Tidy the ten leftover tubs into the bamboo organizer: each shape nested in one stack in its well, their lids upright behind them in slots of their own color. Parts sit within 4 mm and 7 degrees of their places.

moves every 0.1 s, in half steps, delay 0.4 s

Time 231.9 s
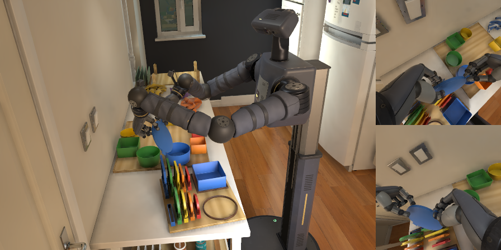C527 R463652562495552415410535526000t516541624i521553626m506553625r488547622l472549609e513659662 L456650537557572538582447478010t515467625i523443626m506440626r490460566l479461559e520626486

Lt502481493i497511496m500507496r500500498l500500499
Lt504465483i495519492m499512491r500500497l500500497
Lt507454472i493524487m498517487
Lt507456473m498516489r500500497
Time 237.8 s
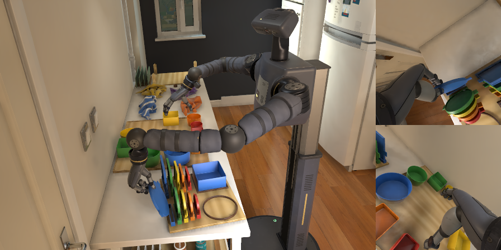C527 R477677637500600500404500473096t515478617i521616618m504616619r488617616l472612597e547636710 L454683484555583510581444517000t515461624i525450626m507449624r490457556l478458551e527630476

L506510500
L506510502
hold
L502504501
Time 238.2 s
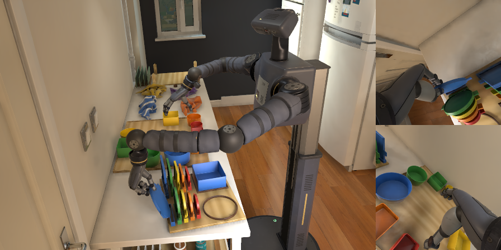C527 R477677637500600500404500473096t515478617i521616618m504616619r488617616l472612597e547636710 L455686485557582508579443521000t515461624i525450626m507449624r490457556l478458551e526631477

hold
L503506499
hold
hold
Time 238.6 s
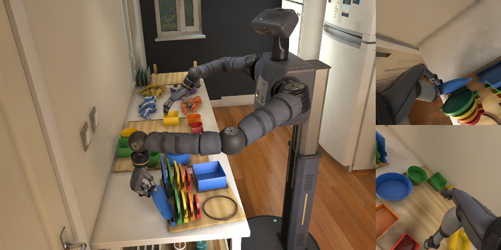C527 R477677637500600500404500473096t515478617i521616618m504616619r488617616l472612597e547636710 L456687485557582508579443520000t515461624i525450626m507449624r490457556l478458551e527632476

L500500500t509456473m498515492
L498496499
L496496499500500506500
L496498499497500514500
L504496500494498521500
L515492501493496530500e554504441
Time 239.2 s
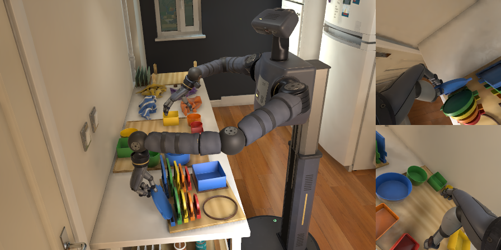C527 R477677637500600500404500473096t515478617i521616618m504616619r488617616l472612597e547636710 L456687485557582508579443520000t515461624i525450626m507449624r490457556l478458551e527632476

L525488503494496534500e567502433
L532488506493498536500e571500437
L534490506494498534500
L533492508495500530500
